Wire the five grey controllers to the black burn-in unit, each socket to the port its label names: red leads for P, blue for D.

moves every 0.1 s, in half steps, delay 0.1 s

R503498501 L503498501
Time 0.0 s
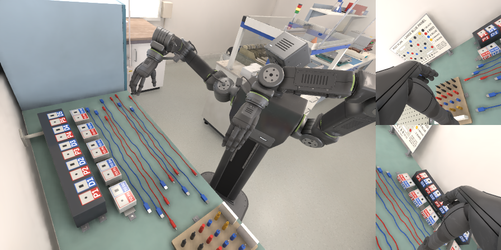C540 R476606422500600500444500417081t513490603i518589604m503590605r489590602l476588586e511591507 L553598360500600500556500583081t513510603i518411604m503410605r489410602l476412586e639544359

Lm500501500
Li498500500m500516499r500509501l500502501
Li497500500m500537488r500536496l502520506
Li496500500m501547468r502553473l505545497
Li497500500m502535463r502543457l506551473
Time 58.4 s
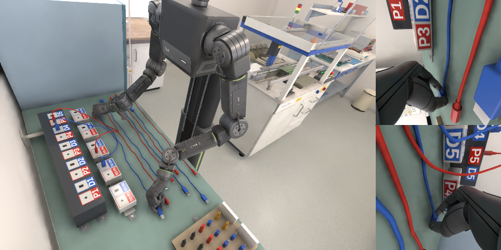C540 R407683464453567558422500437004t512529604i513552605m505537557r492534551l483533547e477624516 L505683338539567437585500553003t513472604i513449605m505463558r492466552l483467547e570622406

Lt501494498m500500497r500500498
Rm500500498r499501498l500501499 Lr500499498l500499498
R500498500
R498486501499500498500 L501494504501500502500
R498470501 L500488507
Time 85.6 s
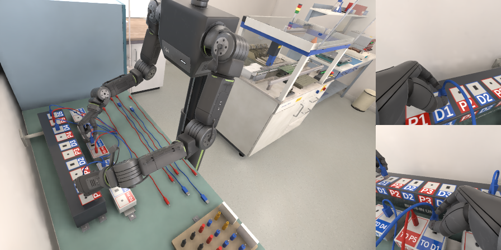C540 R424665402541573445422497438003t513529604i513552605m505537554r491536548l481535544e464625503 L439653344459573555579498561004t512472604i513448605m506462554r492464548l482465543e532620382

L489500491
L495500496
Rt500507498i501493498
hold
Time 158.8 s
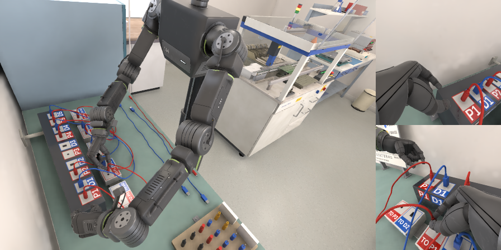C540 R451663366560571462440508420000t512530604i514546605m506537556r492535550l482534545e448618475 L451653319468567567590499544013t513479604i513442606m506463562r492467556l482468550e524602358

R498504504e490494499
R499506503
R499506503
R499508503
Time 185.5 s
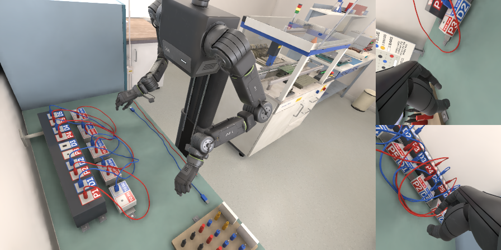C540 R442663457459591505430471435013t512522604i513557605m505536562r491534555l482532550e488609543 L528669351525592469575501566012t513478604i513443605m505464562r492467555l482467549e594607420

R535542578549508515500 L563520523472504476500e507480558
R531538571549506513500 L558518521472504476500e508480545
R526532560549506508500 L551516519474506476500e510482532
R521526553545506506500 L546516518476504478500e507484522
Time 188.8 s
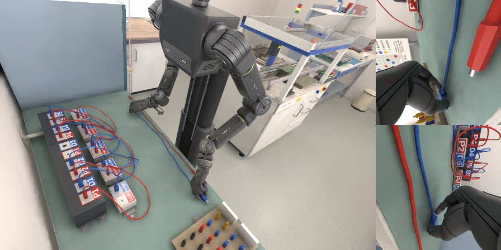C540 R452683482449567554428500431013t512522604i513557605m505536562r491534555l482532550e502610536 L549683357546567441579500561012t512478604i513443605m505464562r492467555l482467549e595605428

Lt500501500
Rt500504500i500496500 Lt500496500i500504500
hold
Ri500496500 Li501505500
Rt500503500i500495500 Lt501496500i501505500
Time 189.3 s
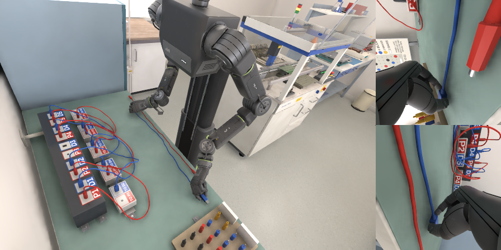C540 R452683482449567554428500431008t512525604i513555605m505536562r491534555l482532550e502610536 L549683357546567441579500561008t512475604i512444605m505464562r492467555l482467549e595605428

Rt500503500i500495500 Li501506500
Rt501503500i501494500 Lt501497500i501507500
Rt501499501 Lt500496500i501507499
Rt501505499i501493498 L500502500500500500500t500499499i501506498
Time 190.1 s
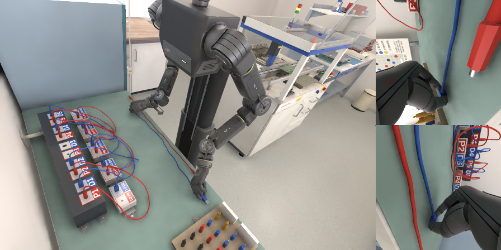C540 R451683482448567554428500431003t513528604i513550605m506536559r492534553l483532548e502610536 L548683356546567441579500561003t513471604i513449605m505463560r492467553l482467548e595605428

Ri503483494r500500498 Lm500500497r500500498l501500498
Rm500500497r500500498l500500498 Lr500500498
Lm500500497r500500498l500500498
Rm500500497r500500498l500500498 L500502500r500500498l500500498
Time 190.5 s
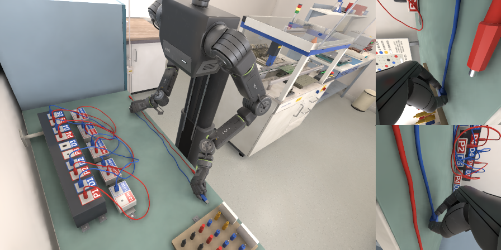C540 R452683482448567553428499431003t513528604i513550606m506537557r492534551l483533546e502610536 L549683356546567441579500561002t513471604i513449606m506463557r492467551l483467546e595605428

hold
R497496499m500500498r500500498l500501498 L497496502501500502500m500500498r499499498l500499498
R496486501499502496500 L491484504504500502500
R492476498499504491500 L476470507506498506500
R486468497497508485500t501511497i502488496m500501499r500501499l500501499 L456456513509498511500t501490497i502512496m500499498r500499499l500499499
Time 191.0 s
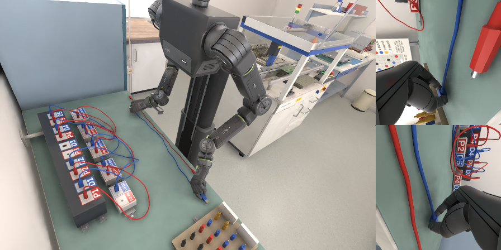C540 R451681482450568554427501432003t513528604i513550606m506537554r492534549l482533544e502610537 L548681357545568442579500562002t513471604i513449606m506463554r491466548l482466544e596604428

R478466496495510479500t501507498i501492497 L431448520515498519500t501494499i501508498m500499499
R469462494493514471500r500501499 L410440527521498524500r500499499
R462460490488516467500t501508498r500501500l500501500 L396436531526498528500m500500501r500499500
R458456487482516466500i501492498m500500501 L384434535528498532500l500500501e487518480
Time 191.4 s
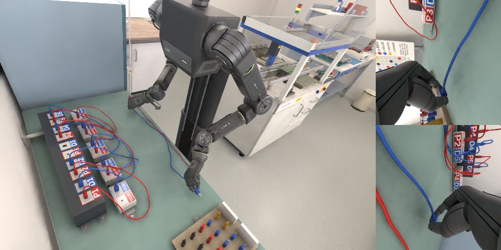C540 R448677482461574555424507436005t513527604i513550606m506538553r492535548l482534543e502609538 L538674360539576448578503563004t513472604i513449606m506462553r492465548l482465543e596604429

R454454485479514468500t501509497 L376434538530500530500t501491497i501509497e479526476
R451452485475512471500i501491497 L373436540531500532500t501489496i502511496e468534473
R450452483471510471500t501508498i501492497 L373436540531502532500t501488496i502513496m500500499r500499499l500500499
R449450481469510472500 L373436540531502532500t501486495i502514495
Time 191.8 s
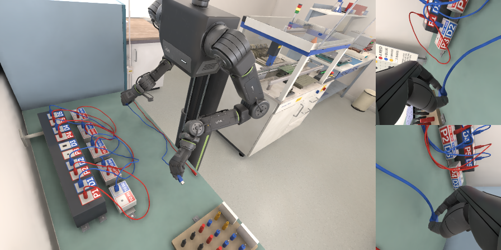C540 R442670480479585548421514441004t513527604i513550606m506538554r492535548l482535543e498609539 L518664366525589462576506564003t513472604i513449606m506462554r492464548l482465544e593607426

R446450481468508473500 L371438538533502531500t502485495i503516494
R442448479466508475500 L371438538534504533500t502484494
R439450478465508473500 L370440537534504533500e424550459
R437448475463508474500 L369442538534504533500e421546447
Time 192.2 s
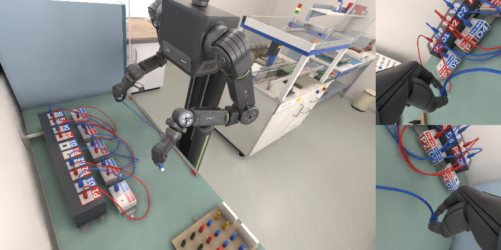C540 R434663476494594533420515442005t513527604i513550605m506538554r492535548l482535543e491610542 L498655373509597478576508565003t513471604i515449606m506462553r492464547l481465543e584615423

R434450474463508474500 L370446537534504533500e414544447
R431452469461508474500 L370450537536504531500e411538439
R426456468461508474500 L368454536537506533500e410532430
R423460468459508475500 L366458534537506533500e408524424
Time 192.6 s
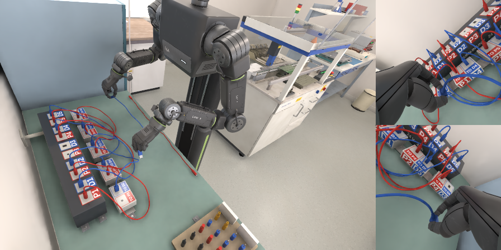C540 R423655471511599511420515442005t513527604i513550605m506538554r492535548l482535543e477610542 L474646380490599498576509564003t512471604i515449606m506462553r492464547l481465543e567623412

R417464466459508475500 L366464534538506532500e407518423
R413470464456508474500 L364470534538504532500t504485494e407510425
R407478462454506475500 L364478534540504531500e407504430
R404486461454506475500t501509497i501491497 L363486532539506529500e409496433
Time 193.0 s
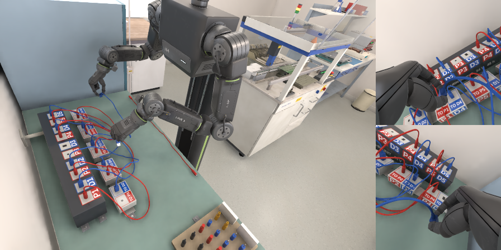C540 R410650464525596488420514442005t513527604i513550605m506538554r492535548l482535543e466611539 L452641386474595518576509564003t513471604i515449606m506462553r492464547l481465543e552626401

R402498462451504477500t501511497i502490497m500500499 L368496529541506528500e414492440
R405510463451504480500t501512496i502488496r500501499 L377508525541506525500e419486444
R413524467451502485500t501514495i502486495 L389520521541506521500e428484450
R422536470453500488500t502515495i502485495 L404530519537504516500e434482453
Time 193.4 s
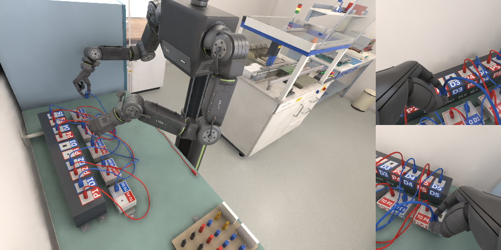C540 R395651458536586464420509440004t512528604i513550606m506538553r492536547l482535543e457613532 L431641392463585539578505562003t513471604i515449606m506462553r492464547l481465543e539624392

R434550474459500489500t502516494i503483493 L420540513532504515500e444482460
R446560476466500492500 L436550509527502511500e453482466
R462564482477500494500 L455552504520502508500e465484473
R477558487486500497500i503484494 L472550502e477490484
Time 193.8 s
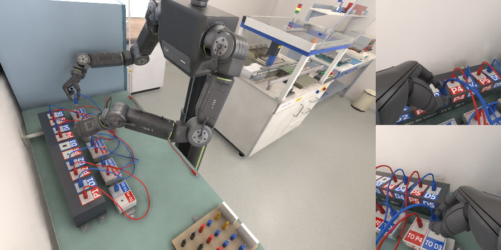C540 R385658454541576449421502439004t512528604i513549605m506538553r492536547l482535543e452615525 L420646394460576551579501561003t513471604i515449606m506462553r492464547l481465543e532622387

R490544492 L487538499
Lt504485495
L502510499501498502500t504490497i500512496
R503502501t503514496i502486495m500500499l500500499 Lt503494498i499508497
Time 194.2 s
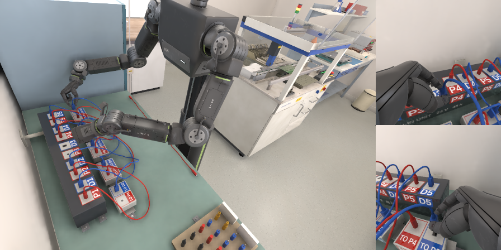C540 R383665452542573446421500439003t512528604i514550606m506538553r492536547l482535543e449617519 L417652394459573554579500561003t514471604i515449606m506462553r492464547l481465543e529621385

Rt502509498i500491497 Lt501493498i499507497m500500501
Rt502507498i500492497 Lr500500501l501500501
Rm500500501l501500501 Li501507498
Ri501492498
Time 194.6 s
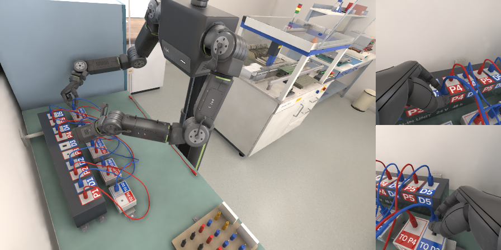C540 R383665453542573446421500439004t513527604i513550605m506538553r492536547l482535543e449617518 L417652394458573554579500561004t515472604i513449605m506462553r492464548l482465543e530621385

Rr500500501
R506496501 L506496501
hold
L506498501
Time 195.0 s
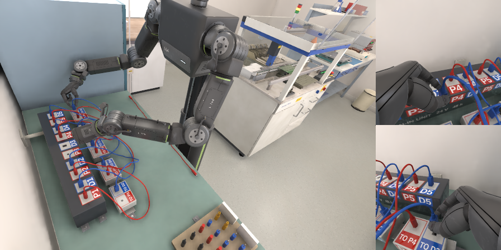C540 R383665453542573446421500439004t513527604i513550606m506538553r492536548l482535543e450617518 L417652394458573554579500561004t515472604i513449606m506462554r492464548l482465544e530621385

Lt499493498r500501500
hold
hold
L504498499
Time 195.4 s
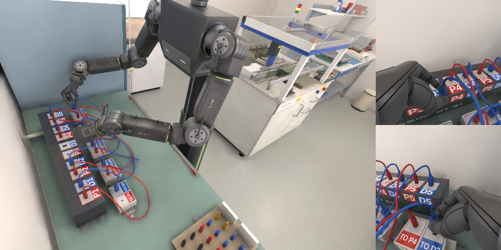C540 R383665453542573446421500439004t513527604i513550606m506538553r492536548l482535544e450617519 L417652395458573554579500561004t514472604i513449606m506462554r492465548l482465544e530621386

hold
R504498499497500499500 L496498493
R506500501493504500500 L477502480497502502500
R505502504488506501500 L457504464496504505500
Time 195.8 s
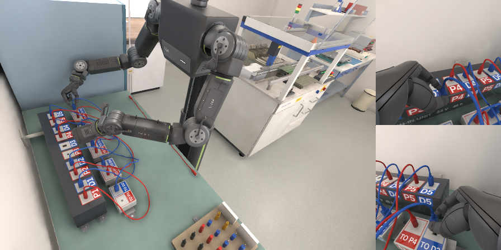C540 R384665453542573446421500439004t513527604i513550606m506538553r492536548l482535544e450617519 L417652394458573554579500561004t514472604i513449606m506462554r492465548l482465544e530621385

L445504455494506506500
L446504452494506506500t500492498i501509497
L455504458t500491498i501510497
L467502469t501489497i502512496r500499499
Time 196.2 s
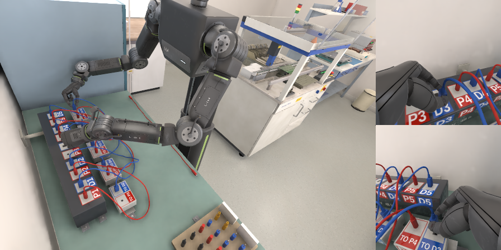C540 R384665453540570441419497441004t513527604i513550606m506538553r492536548l482535544e451618518 L409653388458573553581504559004t513472604i513449605m506462554r492465548l482465544e522618381

L481500482497500502500t501487496i502513496m500500499l500500499
L491498489t501491497i501509497
L498498497498500501500t501493498i501507498
L501498497m500500501
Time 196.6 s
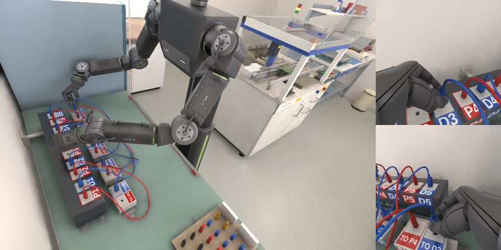C540 R384665453540570441419497441004t513527604i513550606m506538553r492536548l482535544e452618518 L405654385457574552581506558004t513472604i513449606m506462553r492464547l482465543e518615380

Ll500500501
Lr499500501
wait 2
L504498499505498497500
R503498501500498500500 L503500501511496495500
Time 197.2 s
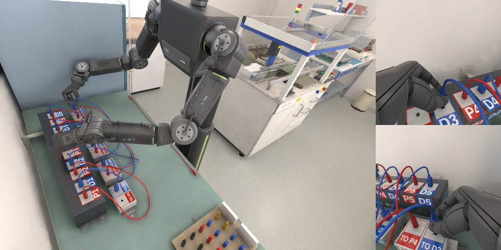C540 R384665453540570441419497441004t513527604i513550606m506538553r492536548l482535544e452618518 L405654384457574552581506558004t513472604i513449606m506462554r491464548l482465544e517615379

R503502501 L503502501
R503506501 L502506499
R504508499 L502508499
R504508499 L503508498
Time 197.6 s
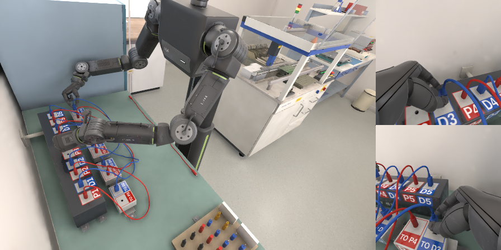C540 R384666453541570442420497440004t513527604i513550606m506538553r492536548l482535544e451618518 L405655384458572555580501560004t513472604i513449606m506462554r491464548l482465544e517615380

R503510498 L504510499
R502512499 L504512499
R502514499 L503514501
R503514501 L503514501
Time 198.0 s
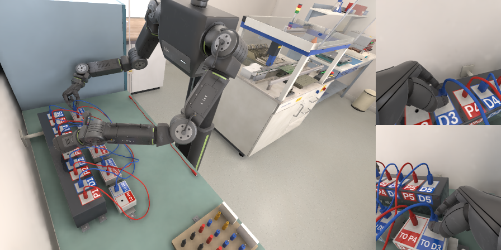C540 R384668453541570441420497440004t514527604i513550606m506538553r492536548l482535544e451618517 L405656384458572555580501560004t514472604i513449606m506462554r491464548l482465544e516614380

Rt499509497i502490496 L503512501t500491497i501509497
Rt498507498i501491497r499500499 Lt500489497i502511497r500500499
Rt498509498i501490497 Lt499488496i502512496m500500499l500500499
Rt499511497i502489496 Lt499486495i502514495
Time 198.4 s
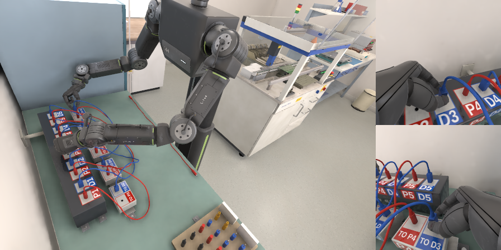C540 R384669453541570441420497440004t514527604i513550606m506538553r491536548l482535544e451618516 L405657384458572555580501560003t515472604i513449606m506462554r491464548l482465544e516614380

Rt499513496i502487495l500500499 Lt499485494i502516494
Rt499515495i502486495m500500499 L501504502t500484494i503516494
Rt500519493i503482493 Lt500482493i504519492
R501504502t501525489i505476488 Lt501477490i505525489
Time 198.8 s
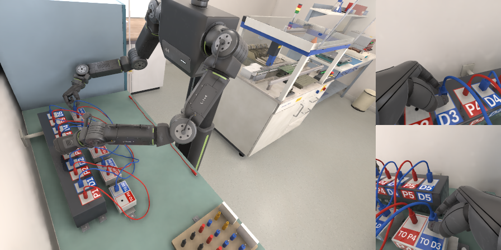C540 R384669453541570441420497440004t514528604i513550606m506538553r491536547l482535543e451618516 L405658384458572555580501560003t515471604i517449606m506462553r491464547l481465543e516614380

R499504503t501526488i505475487 Lt500475489i501525488
R499506503i505474487 L501504502t499474488
R501510502 L501510502t502475488
R503512501 L501512502
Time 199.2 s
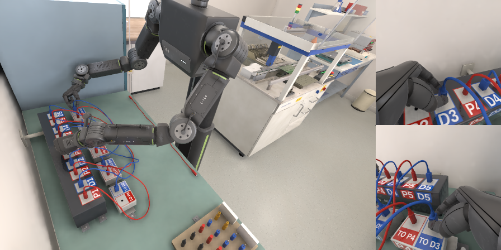C540 R384669453541570441420497440003t514528604i514549605m506538553r491536547l482535543e450618516 L405658384458572555580501560002t514471604i514450605m506462553r491464547l481465543e516614380

R502512499 L503514501t502476489
R502512499
hold
hold
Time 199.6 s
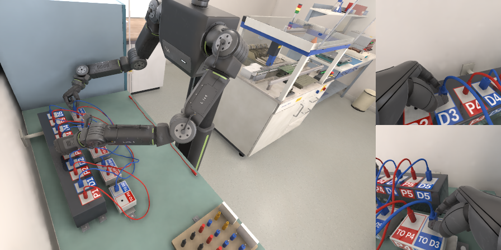C540 R384670453541570441420497440003t514529604i514550606m506538553r491536547l482535543e450618515 L405658384457572555580502560002t514471604i514450606m506462553r491464547l481465543e515614380

hold
R503502498t499519493i503480491 L500504500t501481493i503519492
R505498497t499507498i501493498 L502498499t500494498i501507498
R507496496t500499500i500501500 L502496499t500501500i499500500
